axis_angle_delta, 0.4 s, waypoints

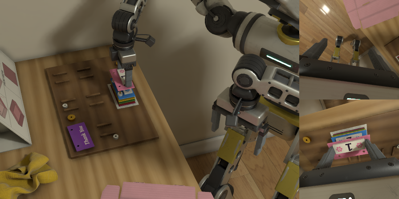R 250 -451 98, 1 -1 -100, 53 85 0, 79. L 401 49 268, 0 0 -100, 0 -100 0, 110. Base. Camera 1176 400 1159, -57 -46 -68, -63 77 1

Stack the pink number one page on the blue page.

right position: -0.1 0.2 -0.6; rotation: 0.25 0.34 -0.91 0.7; gripper: 7.5
left position: 0.0 0.0 0.0
base: 0.0 0.0 0.0
